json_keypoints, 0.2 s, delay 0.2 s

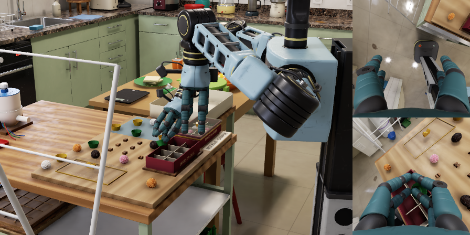R 437 -102 116, 44 54 -72, 54 -80 -27, 0, tips 18 -6 131, 19 8 130, -19 8 131, -19 -8 131. L 301 278 314, 0 0 -100, 0 -100 0, 112, tips 19 66 131, 19 -66 131, -19 -66 131, -19 66 131. Base. Camera 224 1393 708, 10 -94 -33, -99 -11 0
{"right": {"points": [385.1, -166.9, 202.2, 432.0, -94.1, 118.5, 442.8, -110.1, 113.0], "thumb": [18.3, -5.8, 130.5], "index": [18.6, 7.6, 130.4], "middle": [-18.6, 7.5, 130.8], "ring": [-18.6, -7.6, 130.8]}, "left": {"points": [301.5, 278.7, 433.5, 301.3, 212.6, 313.7, 301.3, 344.3, 313.4], "thumb": [18.6, 66.1, 131.0], "index": [18.6, -66.1, 131.0], "middle": [-18.6, -66.1, 131.0], "ring": [-18.6, 66.1, 131.0]}, "base": [0.0, 0.0, 0.000]}

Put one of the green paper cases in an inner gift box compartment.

{"right": {"points": [385.4, -168.7, 196.3, 431.1, -94.9, 112.9, 442.1, -110.7, 107.3], "thumb": [18.3, -4.1, 129.9], "index": [18.6, 5.0, 129.3], "middle": [-18.6, 4.7, 129.6], "ring": [-18.6, -5.2, 129.7]}, "left": {"points": [301.7, 279.2, 433.3, 301.5, 213.2, 313.4, 301.5, 344.9, 313.2]}, "base": [0.1, 0.1, 0.000]}
